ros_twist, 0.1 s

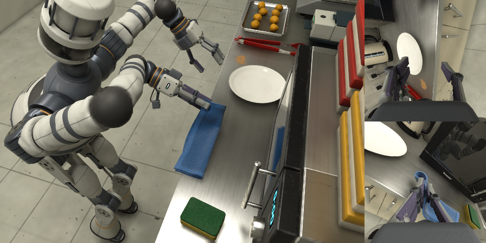R 432 70 74, 92 0 -39, 24 -78 58, 5. L 401 255 83, 67 0 -75, -75 0 -67, 75. Camera 571 -555 711, -21 63 -75, 95 31 0

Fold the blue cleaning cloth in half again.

right_twist: {linear: {x: 0.001, y: -0.115, z: 0.049}, angular: {x: 1.26, y: -0.28, z: -0.34}}
right_gripper: {position: 0.001}
left_twist: {linear: {x: 0.000, y: 0.000, z: 0.000}, angular: {x: 0.00, y: 0.00, z: 0.00}}
left_gripper: {position: 0.075}
